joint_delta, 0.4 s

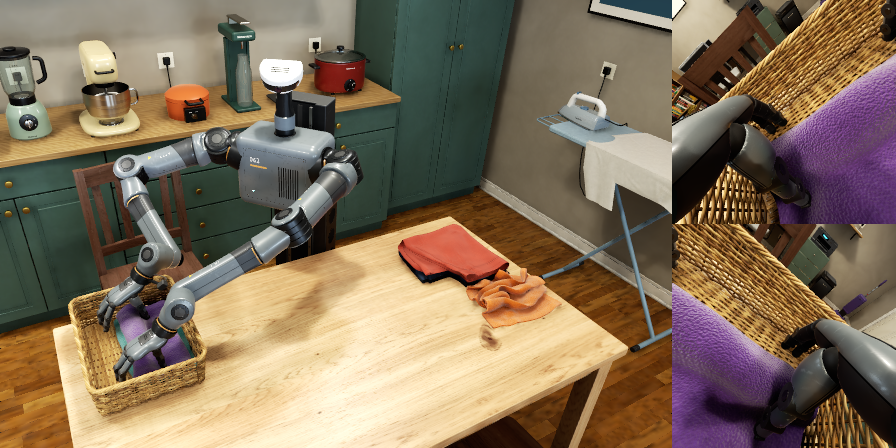R joints 53 65 -81 110 28 -79 113, 586 -266 796, 4 -5 -100, 76 -65 6, 96, tips 17 -13 122, 29 102 124, 6 102 124, -17 99 121. L joints 82 11 -100 46 88 -25 19, 722 -100 795, 5 -4 -100, -75 65 -6, 90, tips 17 6 124, 28 -100 125, 6 -101 125, -17 -99 121. Torso joints 608. Base. Camera 1531 722 1915, -80 -29 -53, -36 93 3

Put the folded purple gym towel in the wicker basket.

R506503500490519515490498t499503501i500498500m500498500r500500500 L490447544404554457400504t500505498i500501500m500501500r500499500 B500500500
